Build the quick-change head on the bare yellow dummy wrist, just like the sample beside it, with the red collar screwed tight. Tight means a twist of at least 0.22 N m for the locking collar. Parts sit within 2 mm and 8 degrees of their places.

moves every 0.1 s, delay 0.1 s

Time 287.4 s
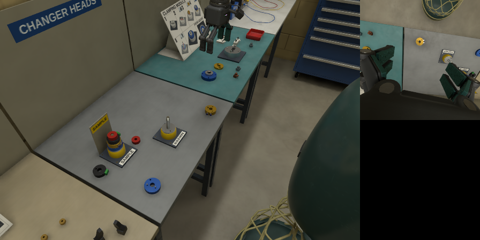C545 R531602460500600500439500421112e629488418

hold
B500500504
B500500515
B500500530
R498500498 B500500544
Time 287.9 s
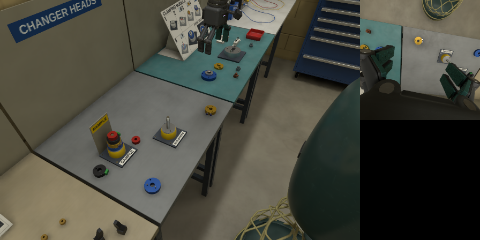C545 R528601457499600500441500419112e628488418

B500500556
B500500565
R499500499 B500500571
B500500574
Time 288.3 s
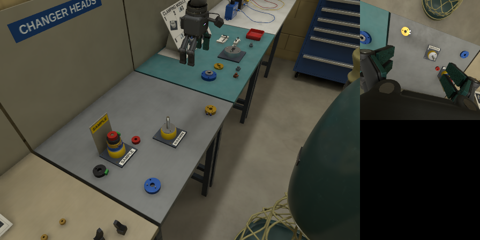C545 R508602437499600500456500410112e615488416

B500500573
B500500569
B500500562
B500500551
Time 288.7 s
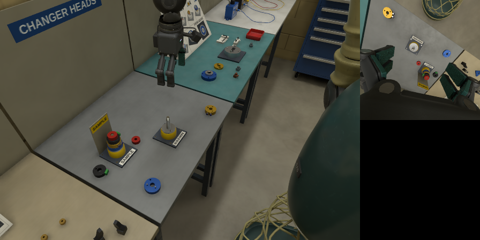C545 R490602408500600500476500403112e598488410

B500500538
R501499501 B500500524
B500500510
R501500502
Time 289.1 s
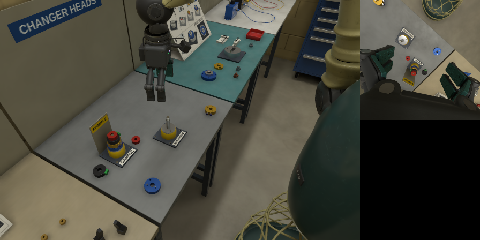C545 R484601394500600500486500401112e590488405

R501500502
hold
hold
R500501499500500500470
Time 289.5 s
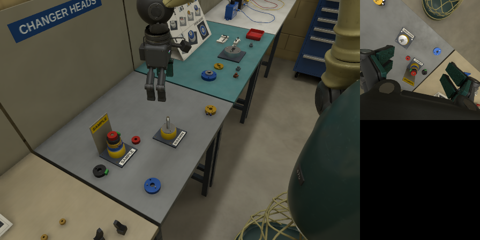C545 R484602394500600500485500401112e590488406

R499505497500498500500
R498511494500495500500
R497522489500490500500
R495532483500486500500
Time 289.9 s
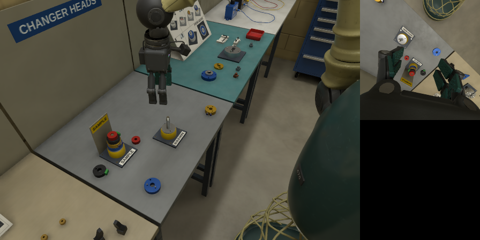C545 R483605393499600500491500400082e588488406

R493540479500483500500
R492545476500480500500
R492547475500479500500
R492548475499479500500
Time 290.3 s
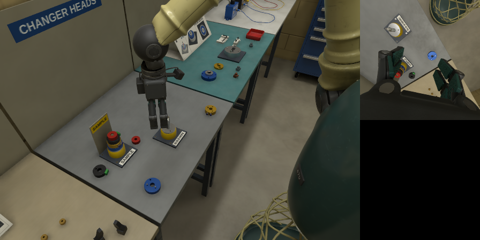C545 R480623384500600500517500402082e576493407

R492548475499479501500
R492548476499479501500
R493547475500479501500
R492547475500479501500
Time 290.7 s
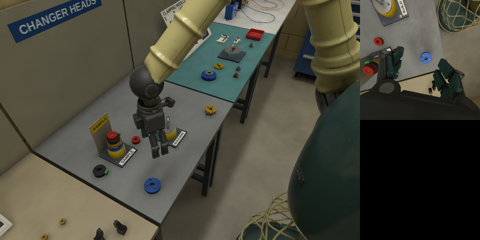C545 R477643373500600500547500412082e559501406

R492546475499480501500
R493543478499481500500
R495536483499485500500
R496529487500490501500
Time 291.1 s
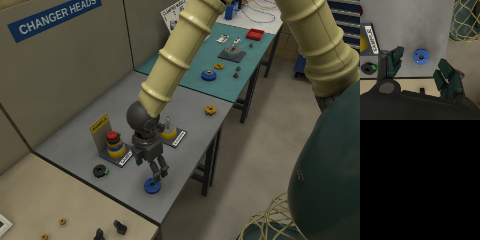C545 R474663363501600500570499429082e542512402

R498519493500494501500
R500511497
R500505500
R500503500
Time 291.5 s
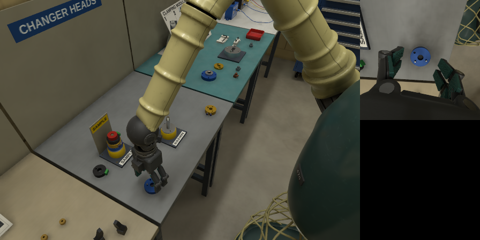C545 R473670361500600500575500434082e536517400

hold
hold
R500500501
hold
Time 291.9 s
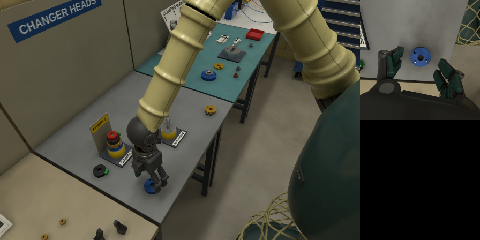C545 R473671361500600500575500434082e535518399

hold
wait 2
R500502499
R500505499500500500490
R501510499
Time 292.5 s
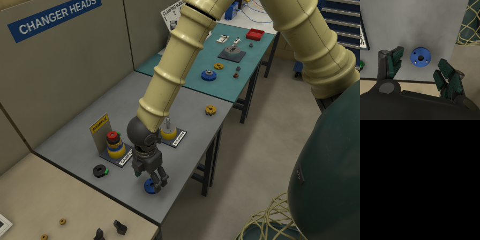C545 R473671361500600500575500434082e535518399

R501514498
R500516498
R500515499e491509499
R501511500e493507500
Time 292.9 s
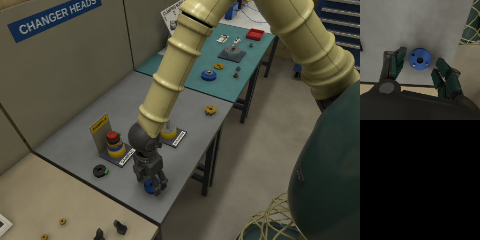C545 R473677360500600500575500434072e532521397

R501507500
hold
hold
R500499499500500500472
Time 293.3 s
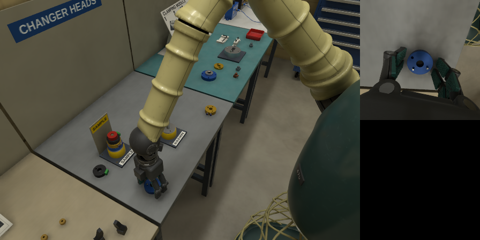C545 R473680360500600500575500434072e530523397

hold
hold
R500500500
hold
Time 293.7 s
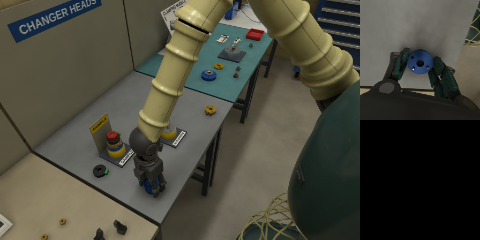C545 R473680360500600500575500434056e530523397

hold
R500495501500501500500
R501489503500503500500
R502483507500511500500
R503479513500520500500
R503477520500531500500
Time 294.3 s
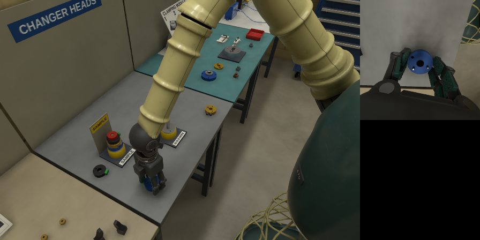C545 R473676362500600500570500429056e533520397

R505478527500539500500
R506480529500544500500
R506481530501546500500
R506482531501546499500
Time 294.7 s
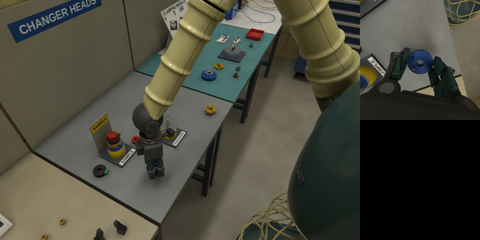C545 R475667372499600499523499403056e542512395

R506482531501546499500
R506482532501546500500
R506482532501546500500
R506482531500546500500
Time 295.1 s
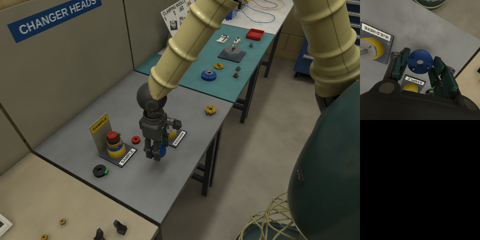C545 R478659386499600500455500411056e551506388

R505482531500546500500
R505484531501546499500
R506486532501546499500
R506490533501546500500e503501486
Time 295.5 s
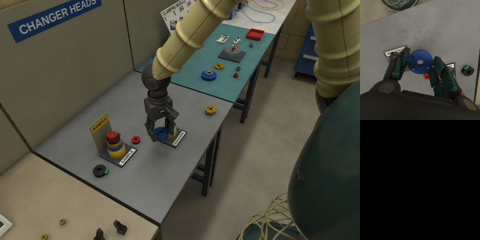C545 R481652399500600500408500460056e556503380

R507494534501546500500e500500497
R507497534501544500500e496503495
R506498531501541500500e496503501
R505500524501533500500e495503503
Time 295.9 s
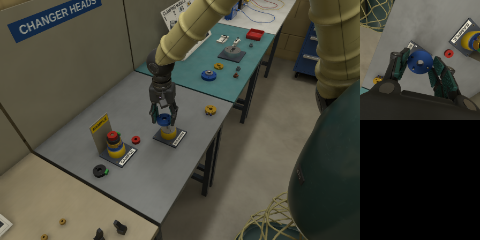C545 R483649414500600500404500527056e557503376

R504502518500524500500
R502505510500513500500
R501506504501505500500
R500504500
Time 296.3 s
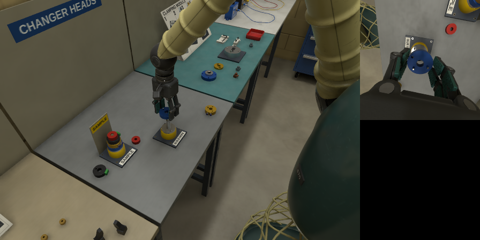C545 R485649422500600500420500560056e554504377

R500502499500500500500
hold
hold
hold
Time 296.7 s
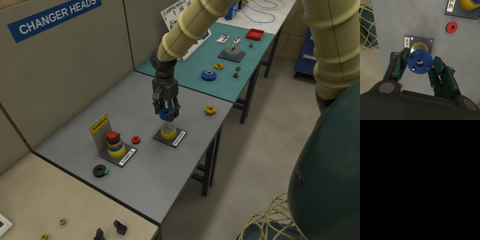C545 R485651422500600500421500562056e553505377

hold
hold
R501500500
R502501499
R502502499
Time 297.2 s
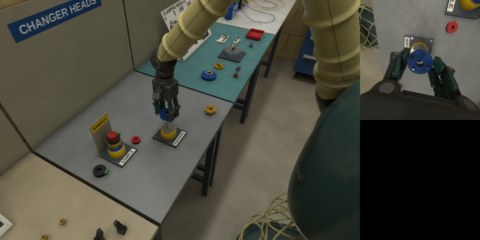C545 R485651422500600500421500562056e553505377

R502504500
R502508501
R501513501
R501516500
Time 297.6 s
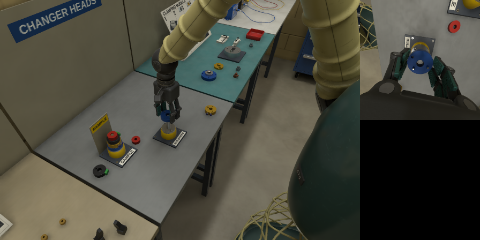C545 R486654422500600500421500561056e552506378

R500518499
R500518499
R501518500500501500500
R501516500
